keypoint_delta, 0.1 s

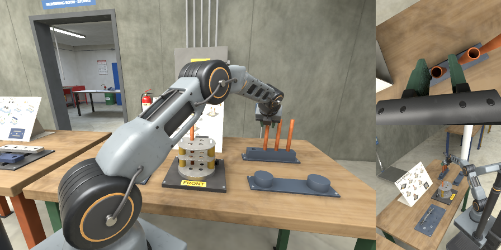R 358 211 740, 34 71 62, 88 0 -48, 32. Base. Camera 392, 0 28 96, 100 1 0

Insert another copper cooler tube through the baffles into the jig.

R500500500528500485472500515 B500500500
